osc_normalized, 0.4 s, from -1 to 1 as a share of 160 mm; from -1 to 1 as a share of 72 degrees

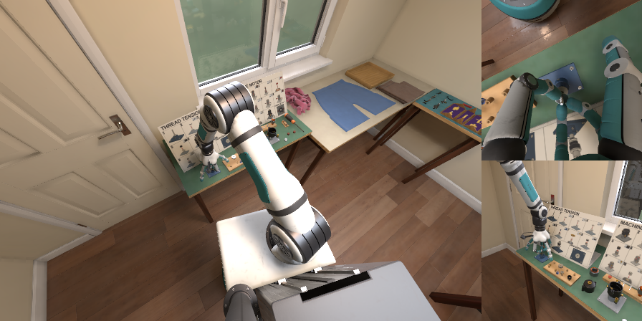R 553 208 51, 0 0 -100, 88 48 0, 15, tips 0 -15 132, 93 -30 143, 9 13 132, -9 13 132, -93 -30 143. Camera 11 171 906, 53 -14 -84, -24 -97 0

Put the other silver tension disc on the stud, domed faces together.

[0.001, 0.001, -0.055, 0.000, 0.000, 0.000, 0.99, 0.000, 0.000, 0.000, 0.000, 0.000, 0.000, 0.000, 0.000, 0.000, 0.000, 0.000, 0.000, 0.000, 0.000, 0.000]
